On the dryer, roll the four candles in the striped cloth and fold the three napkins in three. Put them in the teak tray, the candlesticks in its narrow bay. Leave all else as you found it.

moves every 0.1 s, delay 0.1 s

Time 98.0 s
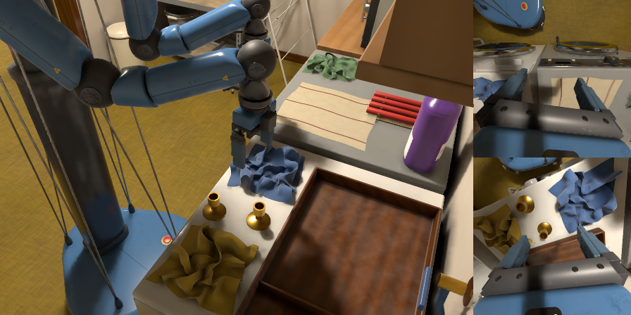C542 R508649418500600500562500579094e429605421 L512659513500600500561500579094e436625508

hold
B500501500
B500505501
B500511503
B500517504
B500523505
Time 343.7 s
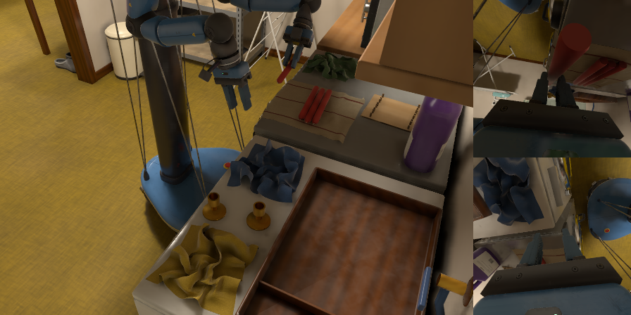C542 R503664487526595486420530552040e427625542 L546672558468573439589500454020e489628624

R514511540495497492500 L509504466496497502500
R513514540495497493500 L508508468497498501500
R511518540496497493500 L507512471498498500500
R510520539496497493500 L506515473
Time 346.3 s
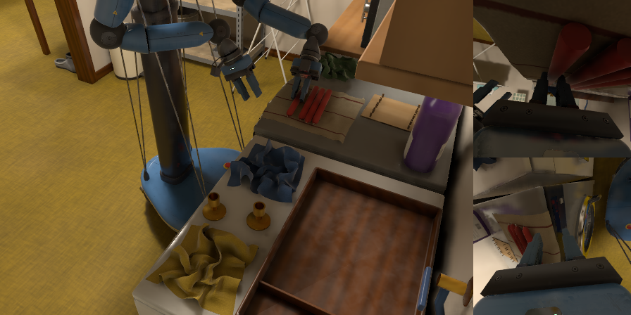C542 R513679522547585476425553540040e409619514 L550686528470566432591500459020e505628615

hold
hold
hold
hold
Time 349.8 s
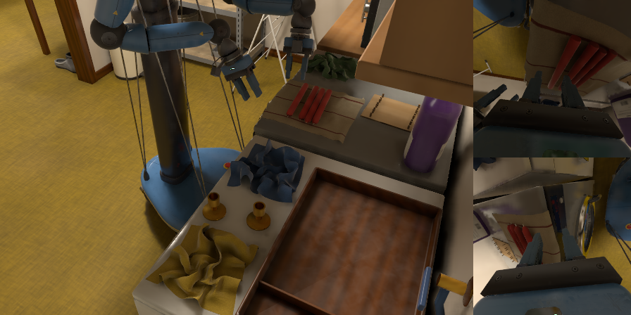C542 R513679522547585476425553540040e409619514 L548674543494590456594491468040e495629623

L494500513505502486500
L493500513506503485500
L493501514506503485500
L492501515505502486500
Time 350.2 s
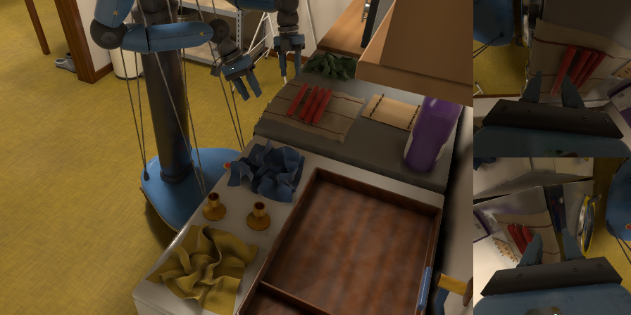C542 R513679522547585476425553540040e409619514 L545675549513592464589473462040e489628631

L490501516505502486500
L488503517505500486500
L487505518504498487500
L486508518503497488500
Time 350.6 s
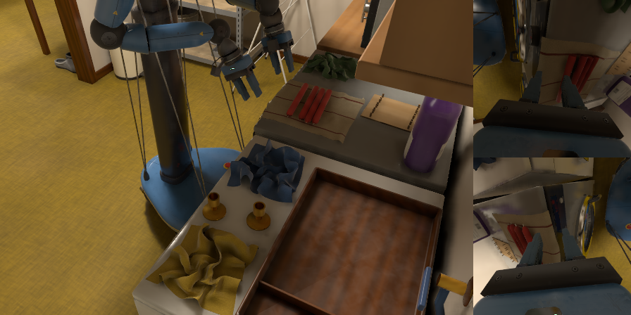C542 R513679522547585476425553540040e409619514 L541676556532590470581458459040e485625642

L487510516503497489500
L490509512502498492500
L493507508501498495500
L496504504
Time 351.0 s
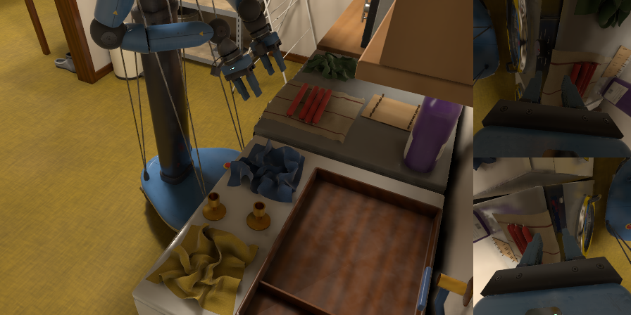C542 R513679522547585476425553540040e409619514 L536679562546585475576448460040e487622653

L499501501
hold
hold
R502501502499500498504 L500501498500500498504
R505503505498500496500 L499502495498500496500
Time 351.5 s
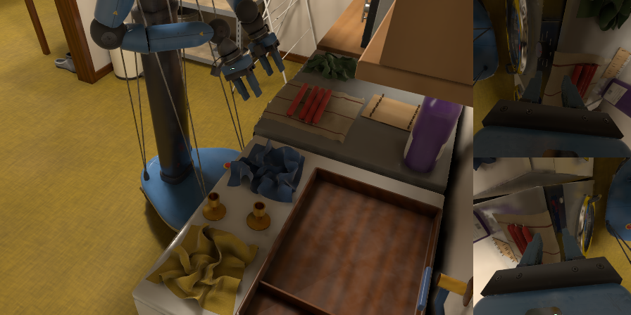C542 R513679522547585476425553540040e409619514 L535680563547585476575447461040e488622654

R509505507497500494500 L500504493497500495500
R511507508496500493500 L500506491497500493500
R512508508496500492500 L501507490496500492500
R512508507496500492500 L502508490495500492500
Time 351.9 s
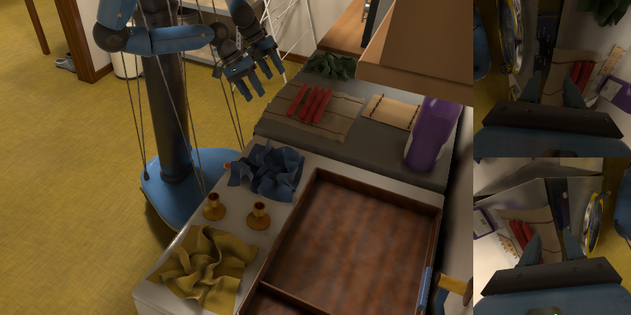C542 R516681525554580472430561537044e413620510 L535682560554580473571440463044e491622654

R512508505496500491500 L503508491495501492500
R512508504496500491500 L504508492496501491500
R510509502496500492500 L505508492496500491500
R510509500496500493500 L506509493496500493500
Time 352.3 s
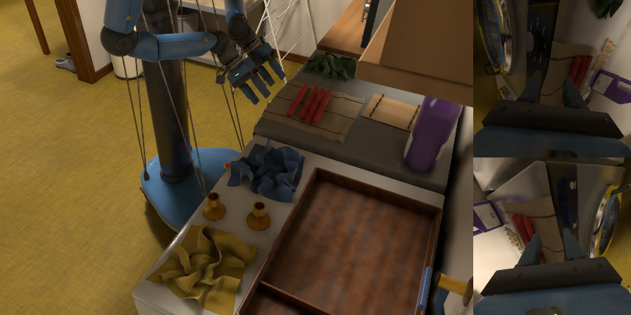C542 R522685527563570467438572533044e418622508 L537685556563570467562429467044e494623652

R510510498 L508509494498500496500
R509510496499500499500 L509509494
R509508495 L509508495
R508507495 L508508497
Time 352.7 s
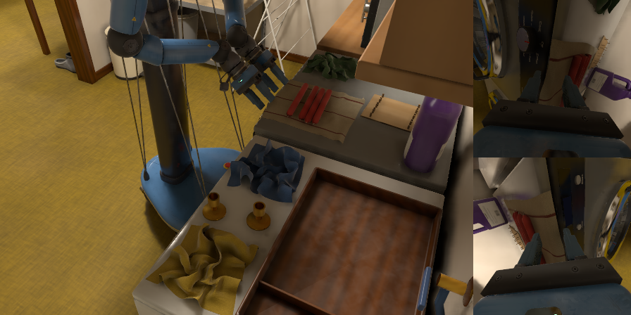C542 R526690526568564464443577530044e421623510 L540689553568564465557423470044e494624649

R506505496 L507506498
R504503497 L505503498
R502502499 L502501499
hold
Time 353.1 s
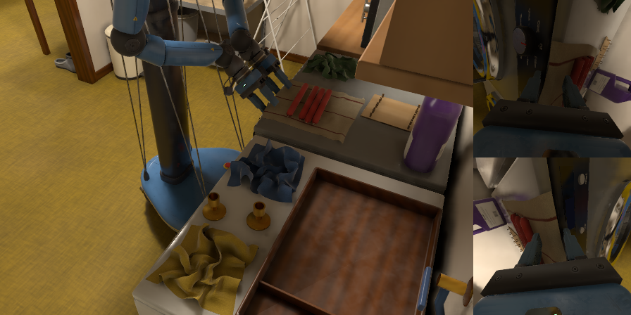C542 R529692525568564464443577530044e423624513 L543692552568564465557424470044e493625646

hold
hold
R500498500 L500498500
R499496500 L500496500
R499494500 L499494500
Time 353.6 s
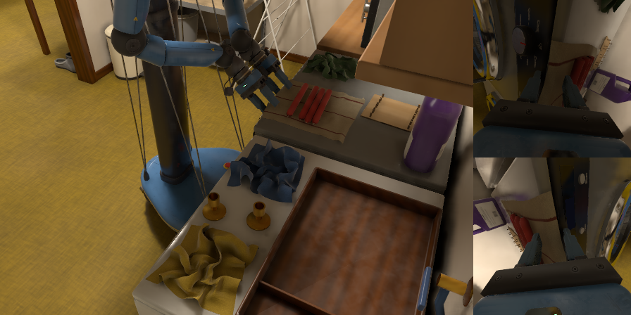C542 R529692525568564464443577530044e423624513 L543692552568565465557424470044e493625646

R499493500 L499493501
R499492501 L498493501
R498493501 L498493501
R499495501 L499494500
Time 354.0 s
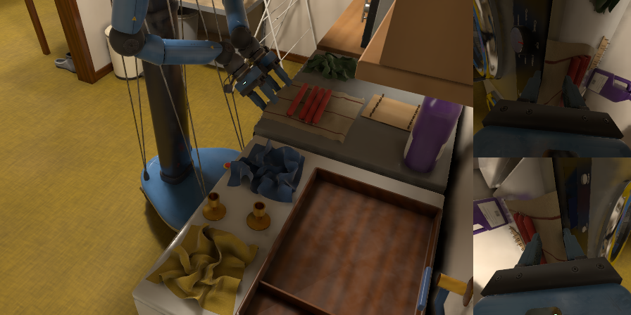C542 R529689525568564464443577530044e422624512 L543689552568565465557424470044e493625647

R499497501 L500497500
hold
hold
hold
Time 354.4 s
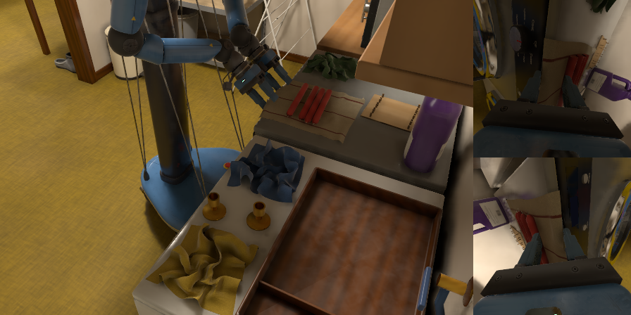C542 R528688525568564464443577530044e421624512 L542688552568565465557424470044e493625648

R500500500500500499495 L499500501499500500495
R499500500
R498501501500500500495 L498501501500500500495
R498502501 L498502501500500500495
R498502501500500500495 L498502501
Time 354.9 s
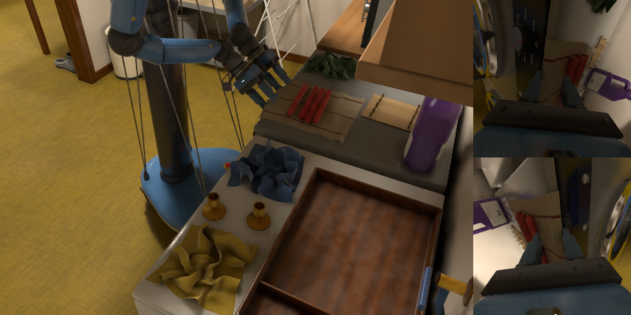C542 R528688525568564464444577530039e421623511 L542688552568564465557423470039e493624648

R498502501 L498502501500500500495
R498501501500500500495 L498501501
R499501500 L499501501501500500495
R499500500500500500495
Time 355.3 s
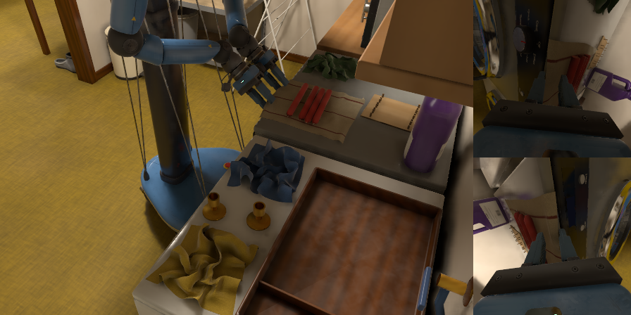C542 R527689526568564464444577530029e421623511 L541689553568564464557423470029e494624649

R500500500 L500500500500500500495
R500500500500500500495
L500500500500500500495
R500499500500500500495
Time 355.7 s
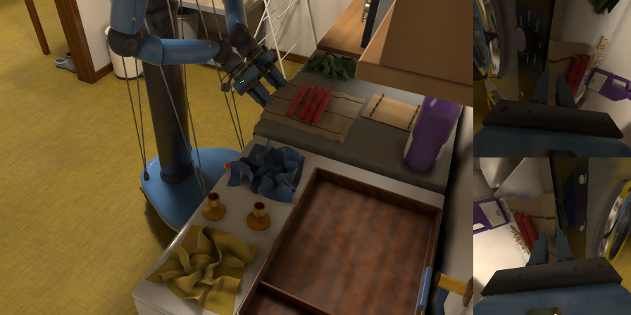C542 R527689526568564464444577530019e421623511 L541689553568564465557423470019e494624649

L500500500500500500496
R500500500500500500495
L500499500500500500497
R500500500500500500497
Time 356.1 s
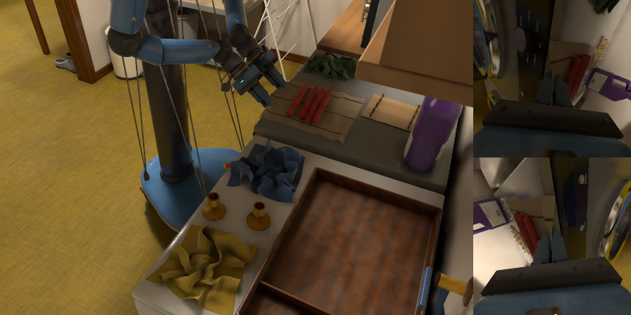C542 R527689526568564464444577530008e421623511 L541689553568564465557423470010e494624649

L500500500500500500497
R500500500500500500497
hold
hold
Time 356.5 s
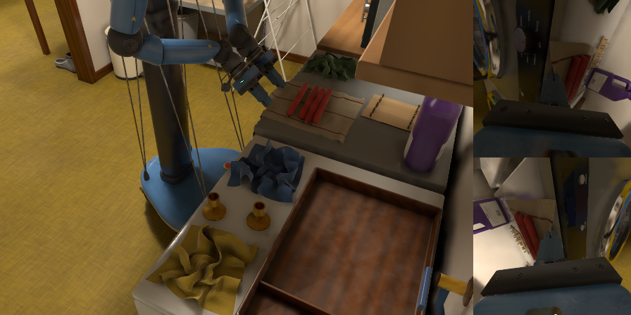C542 R527689526568564464444577530002e421623511 L541689553568564465557424470002e494624648

R499501500500500501504
R499500500 L500499500500500501504
R500497500502500503500 L500495500501500502500
R501493499503500505500 L501491500502500504500
R503487498503500507500 L503487499504500507500
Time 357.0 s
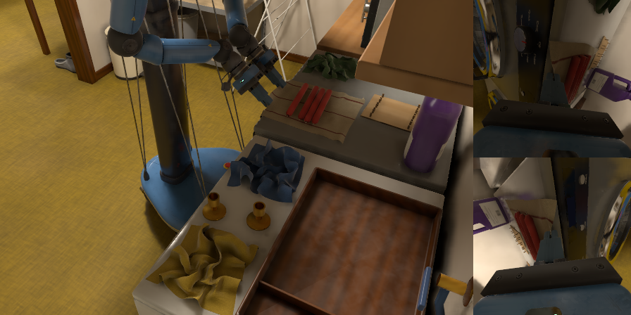C542 R527688526567565465442576530002e421623511 L541688553567566465558425469002e494624649

R504484498504500509500 L504484498505499509500
R505483497505500510500 L506482497505499510500
R507482497505500510500 L507483496505500510500
R509483496505500510500 L509484495505500510500
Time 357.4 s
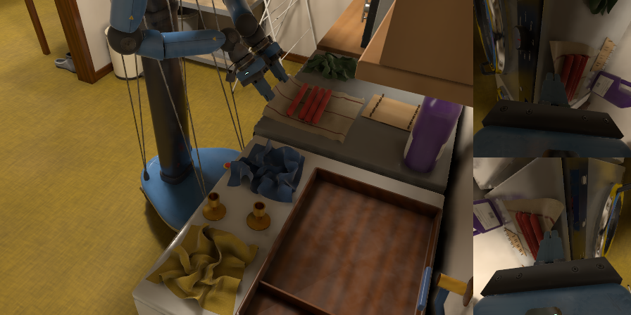C542 R528682525558575469433566535002e420624515 L543682552558576470567435465002e491625646

R511485495506500511500 L510485494506500510500
R512486494506500511500 L512486494506500511500
R513487493506500512500 L513487493506500511500
R514490492506500512500 L514489492506500512500
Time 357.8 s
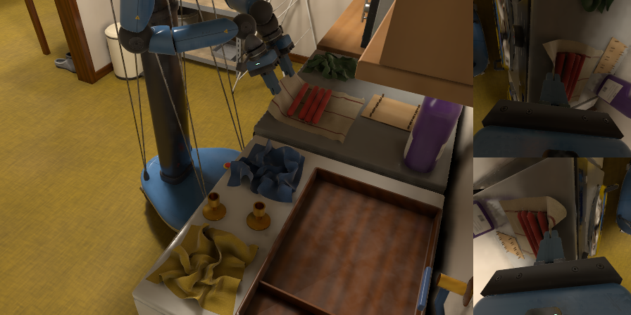C542 R533675523546586477424551540002e428626522 L547675550545586477576449460002e490627637

R516492492506500512500 L516492492506500512500
R517496492506500512500 L517496492506500512500
R517499491506500512500 L517499491507500512500
R517500491505501512500 L517500491507500512500
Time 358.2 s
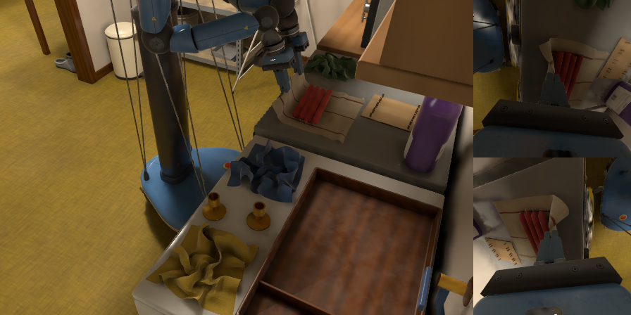C542 R540671519529594485416533544002e444629525 L554671546529595485584468456002e496629622

R517501491505501512500 L517501491506499511500
R516502492506500512500 L516502492506499511500
R515504492506500512500 L515504492506500512500
R515507493506500511500 L515507493506500512500
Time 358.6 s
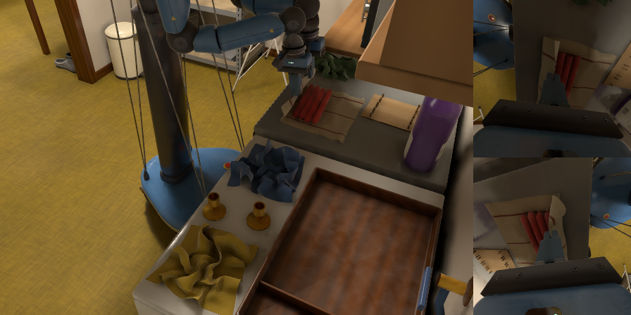C542 R547672515511599494412513546002e462628524 L561672542511599495588487454002e507627608

R515510493506500511500 L515510493506500511500
R514512493506500511500 L514512493506500511500
R512511493505500510500 L512511493505500510500
R510510494504500509500 L511510495504500508500
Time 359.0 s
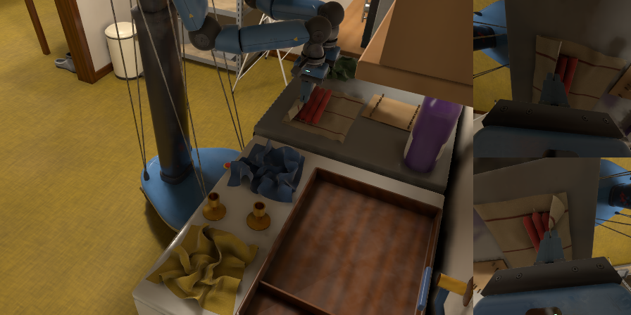C542 R554676512494600503412493546002e478623521 L568676539493600504588508454002e519622596

R508508496504500507500 L508508496503500507500
R506506497503500505500 L505506497502500505500
R503504498 L503504498502500503500
R501501500500500501500
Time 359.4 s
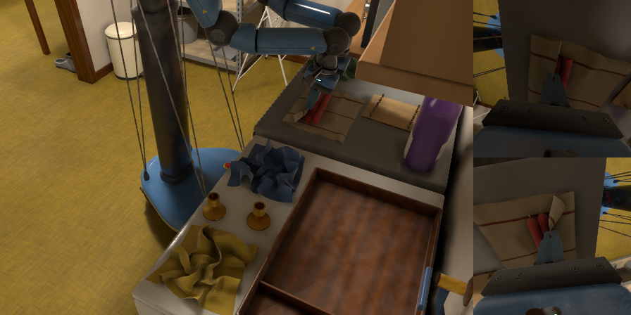C542 R557680510483598509413480545002e489618518 L572680537483598509587520455002e527617590

hold
R500499500
hold
R500500500
